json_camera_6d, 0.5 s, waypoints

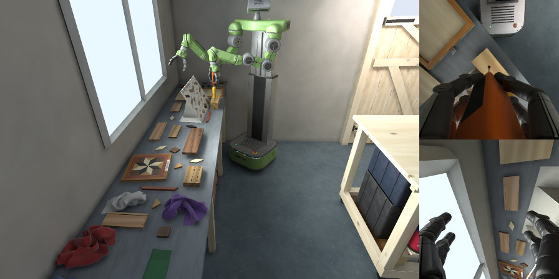R -286 -643 2181, -39 87 30, 91 40 3, 118, tips 19 -68 147, 18 67 147, -18 67 147, -18 -67 147. L 49 -527 2220, 9 84 53, 66 35 -66, 14, tips 20 14 144, 18 -15 145, -18 -20 146, -18 20 146. Base. Camera 1729, -5 -86 -51
{"right": {"position": [-0.286, -0.643, 2.181], "rotation": [0.095, -0.283, 0.954, 0.914, 0.404, 0.028], "gripper": 0.118, "thumb": [0.019, -0.068, 0.147], "index": [0.018, 0.067, 0.147], "middle": [-0.018, 0.067, 0.147], "ring": [-0.018, -0.067, 0.147]}, "left": {"position": [0.049, -0.527, 2.220], "rotation": [0.747, -0.407, 0.525, 0.659, 0.353, -0.664], "gripper": 0.014, "thumb": [0.020, 0.014, 0.144], "index": [0.018, -0.015, 0.145], "middle": [-0.018, -0.020, 0.146], "ring": [-0.018, 0.020, 0.146]}, "base": [0.000, 0.000, 0.000]}

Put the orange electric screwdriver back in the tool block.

{"right": {"position": [-0.286, -0.643, 2.181], "rotation": [0.095, -0.283, 0.955, 0.914, 0.404, 0.029], "gripper": 0.118, "thumb": [0.019, -0.068, 0.147], "index": [0.018, 0.067, 0.147], "middle": [-0.018, 0.066, 0.147], "ring": [-0.018, -0.067, 0.147]}, "left": {"position": [0.051, -0.514, 2.227], "rotation": [0.748, -0.407, 0.525, 0.659, 0.353, -0.664], "gripper": 0.000, "thumb": [0.018, -0.015, 0.127], "index": [0.019, 0.029, 0.112], "middle": [-0.017, 0.028, 0.111], "ring": [-0.017, -0.028, 0.112]}, "base": [0.000, 0.000, 0.000]}
